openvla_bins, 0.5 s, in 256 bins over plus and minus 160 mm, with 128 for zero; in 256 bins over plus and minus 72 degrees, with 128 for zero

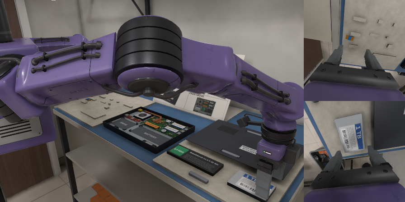R 288 198 574, 5 94 35, 71 -28 64, 79. L -353 -97 1256, 4 94 35, 69 22 -68, 67. Base. Camera 445, -4 -94 -35

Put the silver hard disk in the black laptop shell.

127 141 134 128 128 127 214 128 128 128 128 128 128 181 128 128 128
